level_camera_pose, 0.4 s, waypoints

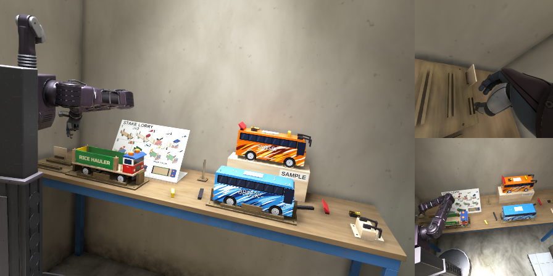R -707 405 1623, 0 100 -1, -55 1 83, 24, tips 12 21 105, 20 58 105, 5 58 105, -9 34 55, -18 33 50. Base. Camera 1358, 2 20 98, 99 -11 0
R323601656500600499445501583024t500500500i500500500m500500500r500500500l500500500 B500500500

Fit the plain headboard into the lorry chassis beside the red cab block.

R308608671501600499493501600024
